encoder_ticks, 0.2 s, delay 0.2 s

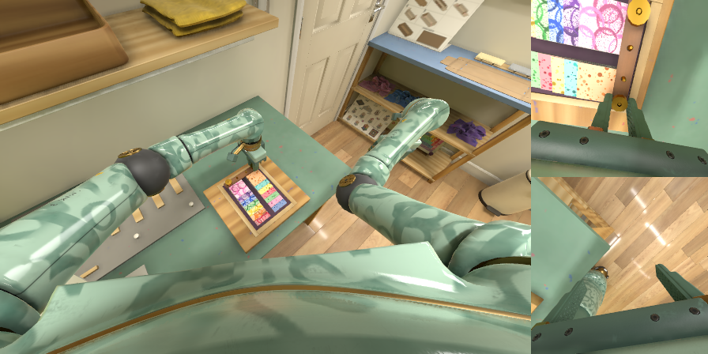R joints 44 -5 53 86 94 135 75, 438 -457 117, 0 0 -100, 0 -100 0, 110. L joints 64 -1 -80 53 89 -96 -157, 504 -2 73, 0 1 -100, 87 50 0, 24. Torso joints 416. Base. Camera 109 -7 637, 51 -6 -86, -11 -99 0
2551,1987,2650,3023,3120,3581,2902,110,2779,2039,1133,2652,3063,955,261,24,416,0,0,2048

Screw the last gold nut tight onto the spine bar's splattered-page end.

2551,1987,2650,3023,3121,3580,2903,110,2781,2039,1134,2651,3065,952,262,39,416,0,0,2048
